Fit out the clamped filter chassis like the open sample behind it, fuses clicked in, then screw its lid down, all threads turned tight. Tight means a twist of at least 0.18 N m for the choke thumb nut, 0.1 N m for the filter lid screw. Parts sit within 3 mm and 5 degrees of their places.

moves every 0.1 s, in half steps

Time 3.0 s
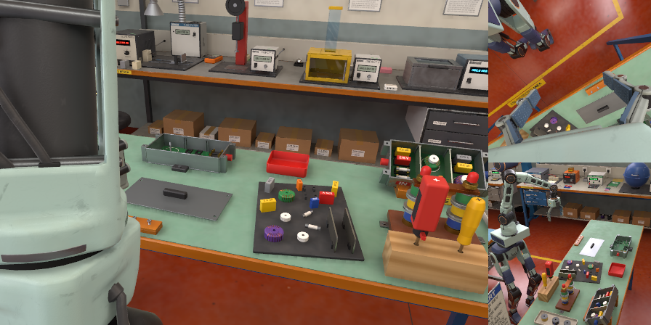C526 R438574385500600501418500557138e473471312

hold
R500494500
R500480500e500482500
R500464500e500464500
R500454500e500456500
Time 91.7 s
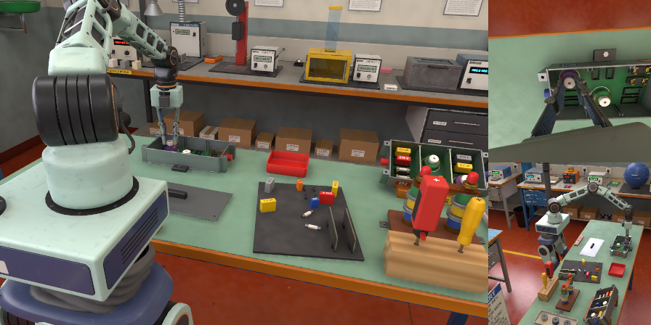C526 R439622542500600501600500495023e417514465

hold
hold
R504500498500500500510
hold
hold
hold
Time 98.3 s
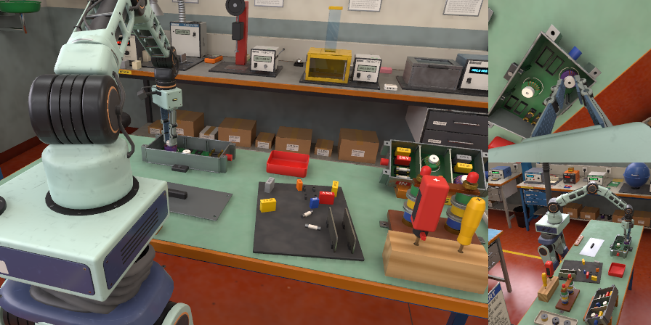C526 R440622543501600503433498574024e432508465

R502502496498606502500
R502502496498608502500
R502502496500606500500
R502502498500606500500
R502502498498604500500
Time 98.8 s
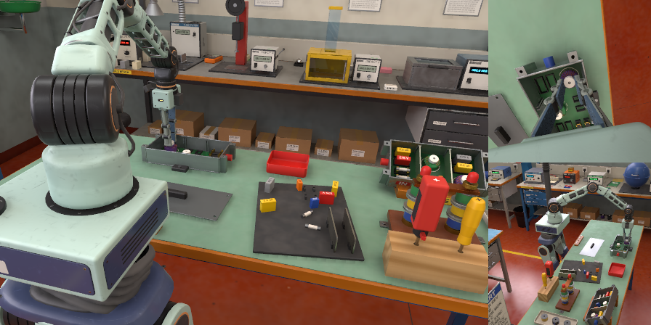C526 R440622542500600502534498594024e425510465

R502502498498606500500
R502502498498608500500
R502502498498606500500
R504502500498600500500
R504502500498590502500
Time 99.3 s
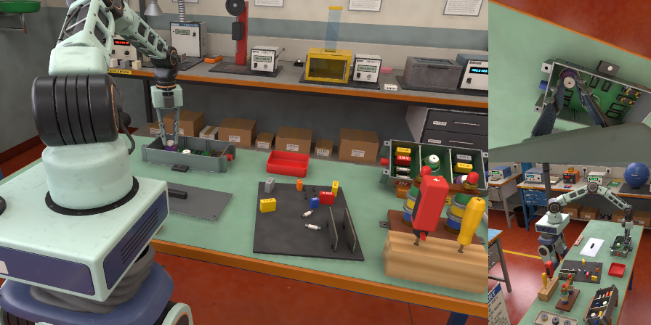C526 R439623542500600502595499532024e418513466

R504502500500562500500
R504500500500530500500
hold
hold
R504500500500500500510
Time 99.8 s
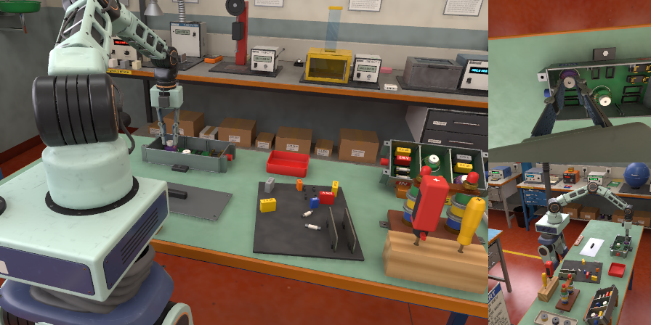C526 R439623542500600501600500495024e417514465

R504500500500500500509
hold
R500502500
R498502500500492500500
R500502500500466500500
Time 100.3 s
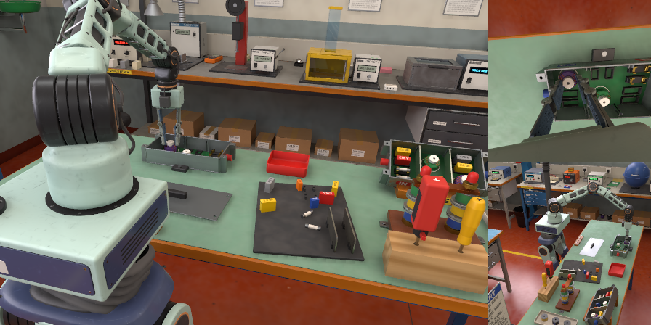C526 R440623542500600501600500497033e417514466

R500500500500436498500
R500500500500412498500
R498498500500398500500
R500498500500394500500
R500500500500394498500
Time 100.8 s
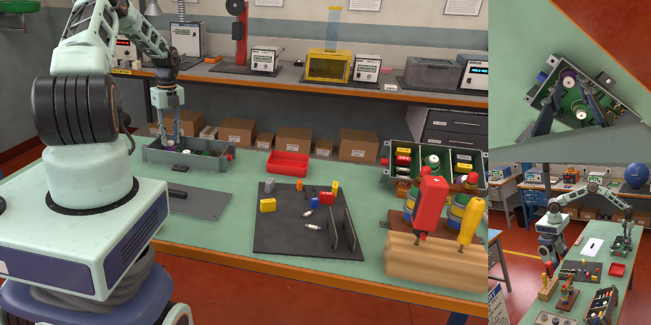C526 R440623542500600501572499569033e422511466

R500502498500394498500
R498500500500396500500
R500498500500394500500
R500500500500394500500
R500500500500394500500
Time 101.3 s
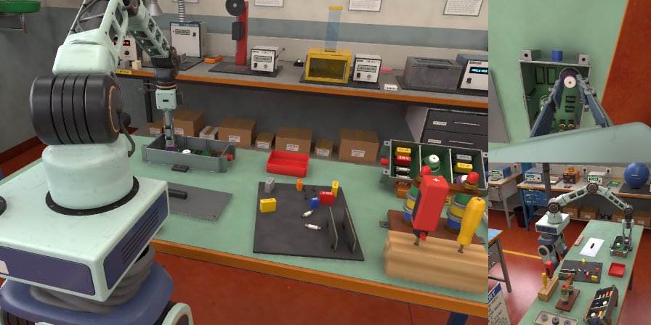C526 R440623542501600502481498598033e429509466

R500500500500394500500
R500500500502394500500
R498500500502394500500
R500500498500396498500
R500500500500394498500
